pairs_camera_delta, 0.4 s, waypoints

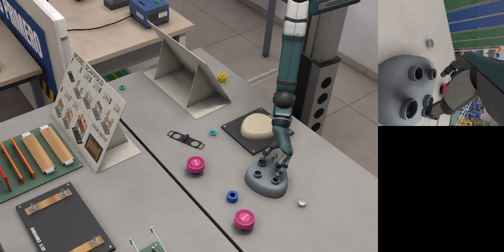R 287 137 1649, -53 78 33, 45 59 -67, 50, tips 15 2 125, 15 92 125, 6 43 74. Base. Camera 1269, 0 -75 -66

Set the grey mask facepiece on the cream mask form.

position x=+1 y=+16 z=+16 rotation rx=+0.5 ry=+0.3 rz=-0.4 grip=+1 thumb thumb_x=+0 thumb_y=+0 thumb_z=+0 index index_x=+0 index_y=+0 index_z=+0 middle middle_x=+0 middle_y=+0 middle_z=+1 | base forward=+0 left=+0 turn_left=+0.0
